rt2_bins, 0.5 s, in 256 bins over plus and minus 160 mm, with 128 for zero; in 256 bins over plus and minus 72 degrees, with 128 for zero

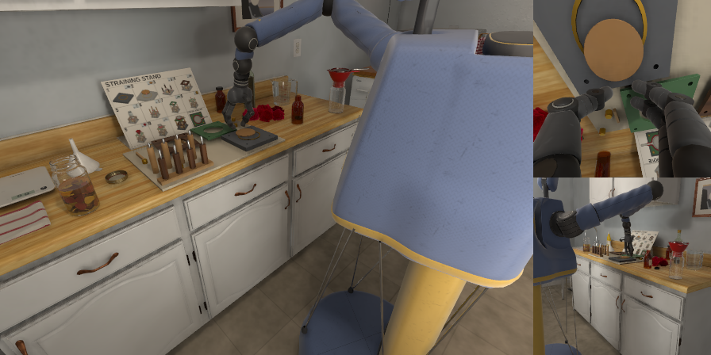R 751 -173 979, 21 -3 -98, 49 87 8, 30, tips 0 -27 176, 15 25 178, -15 26 178. Base. Camera -36 776 1426, 48 -71 -52, -84 -54 -2

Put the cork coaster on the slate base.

0 117 130 118 129 128 118 206 128 128 128 128 128 128 128 128 128 128 128 128
